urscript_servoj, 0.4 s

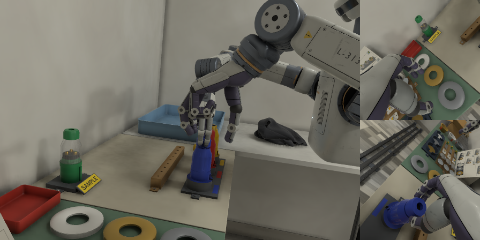R joints 103 19 -100 99 112 -47 -20, 452 95 936, 1 0 -100, -6 100 0, 35, tips 15 21 125, 24 71 126, 7 71 125, -10 43 56, -22 41 51. L joints 112 95 -86 124 94 -77 16, 415 385 1034, 0 0 -100, -97 26 0, 59, tips 15 -10 124, 24 -84 126, 6 -84 126, -10 -40 66, -21 -39 60. Torso joints 601. Camera 374 938 1171, 17 -96 -21, -98 -20 9
servoj([1.7961, 0.3253, -1.7504, 1.7344, 1.9634, -0.8120, -0.3527]) # right
rq_move(162) # right
set_thumb([0.015, 0.021, 0.125]) # right
set_index([0.024, 0.071, 0.126]) # right
set_middle([0.007, 0.071, 0.125]) # right
set_ring([-0.010, 0.043, 0.056]) # right
set_little([-0.022, 0.041, 0.051]) # right
servoj([1.9601, 1.6586, -1.4938, 2.1653, 1.6393, -1.3504, 0.2746]) # left
rq_move(98) # left
set_thumb([0.015, -0.010, 0.124]) # left
set_index([0.024, -0.084, 0.126]) # left
set_middle([0.006, -0.084, 0.126]) # left
set_ring([-0.010, -0.040, 0.066]) # left
set_little([-0.021, -0.039, 0.060]) # left
set_torso([0.601])

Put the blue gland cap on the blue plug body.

servoj([2.0505, 0.2694, -1.9905, 1.9250, 1.4898, -0.6171, 0.7101]) # right
rq_move(200) # right
set_thumb([0.016, 0.041, 0.120]) # right
set_index([0.023, 0.061, 0.123]) # right
set_middle([0.006, 0.062, 0.122]) # right
set_ring([-0.010, 0.042, 0.056]) # right
servoj([1.9594, 1.6565, -1.4942, 2.1634, 1.6387, -1.3505, 0.2747]) # left
